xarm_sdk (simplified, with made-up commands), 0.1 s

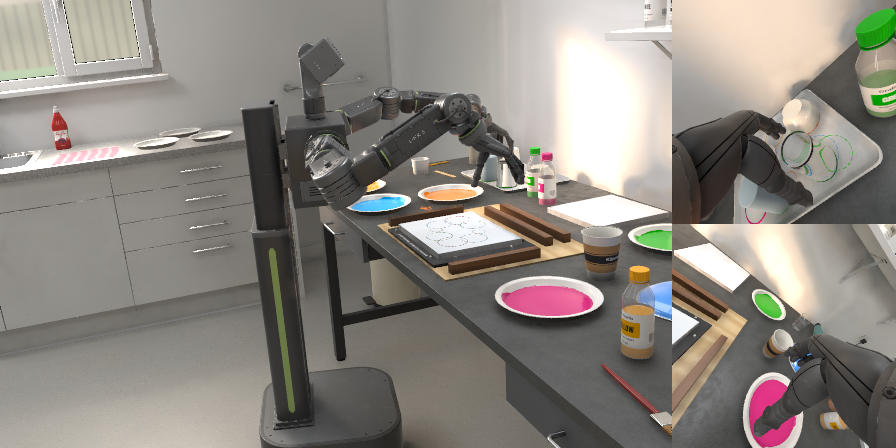R 444 -466 253, 0 0 -100, 100 0 0, 81, tips 13 -10 103, 18 89 104, 3 90 105, -11 90 102, -24 88 86. L 692 400 127, 0 -1 -100, -97 -24 0, 79, tips 13 7 104, 20 -85 106, 5 -85 105, -8 -33 55, -18 -33 50. Base. Camera 41 -1958 645, 2 96 -29, 99 -5 -9
right.set_servo_cartesian([444.0, -465.7, 252.9, -179.9, 0.1, 90.0])
right.set_gripper_position(850)
right.move_thumb(12.6, -10.4, 103.3)
right.move_index(17.7, 89.0, 104.3)
right.move_middle(3.3, 89.6, 105.3)
right.move_ring(-10.5, 89.9, 102.2)
right.move_little(-23.7, 87.8, 85.8)
left.set_servo_cartesian([691.7, 399.5, 127.3, 179.9, -0.3, -75.9])
left.set_gripper_position(835)
left.move_thumb(12.8, 6.6, 104.1)
left.move_index(19.9, -84.9, 105.6)
left.move_middle(5.4, -85.3, 105.4)
left.move_ring(-8.3, -33.3, 55.2)
left.move_little(-17.6, -32.5, 49.8)
base.move(0.0, 0.0, 0.0)

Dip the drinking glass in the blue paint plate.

right.set_servo_cartesian([443.6, -466.8, 252.9, -179.9, 0.0, 90.0])
left.set_servo_cartesian([691.5, 399.0, 128.0, 179.9, -0.3, -75.9])
left.set_gripper_position(834)
left.move_thumb(12.8, 6.9, 104.3)
left.move_index(19.8, -84.9, 105.6)
left.move_middle(5.5, -85.6, 105.7)
left.move_ring(-8.3, -33.6, 55.2)
left.move_little(-17.5, -32.6, 49.9)
base.move(3.5, 18.7, -1.6)
